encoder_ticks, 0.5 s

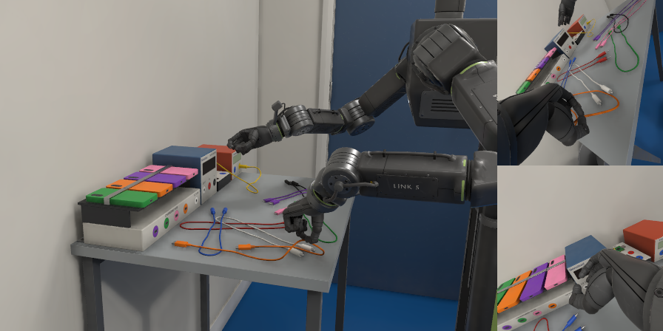R joints 41 29 -65 106 -5 -55 136, 573 7 983, 45 76 -46, 85 -53 -6, 6, tips 14 26 91, 15 53 92, 6 37 62, -8 34 55, -18 33 50. L joints -45 46 26 124 73 -52 -37, 314 342 876, 4 -4 -100, -79 61 -6, 0, tips 15 -32 91, 16 -43 92, 5 -37 54, -9 -36 48, -18 -35 43. Torso joints 785. Base. Camera 177 1240 1255, 27 -93 -24, -96 -28 1
2515,2377,1306,3257,1994,1422,3598,6,14,26,91,15,53,92,6,37,62,-8,34,55,-18,33,50,1541,2573,2345,3465,2883,1452,1629,0,15,-32,91,16,-43,92,5,-37,54,-9,-36,48,-18,-35,43,785,0,0,2048

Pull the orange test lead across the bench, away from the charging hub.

2515,2377,1306,3257,1993,1422,3599,6,15,26,90,15,53,92,5,37,61,-9,34,55,-18,33,49,1522,2535,2291,3406,2870,1507,1543,0,15,-37,88,17,-39,89,5,-37,54,-9,-35,48,-18,-34,44,785,0,0,2048
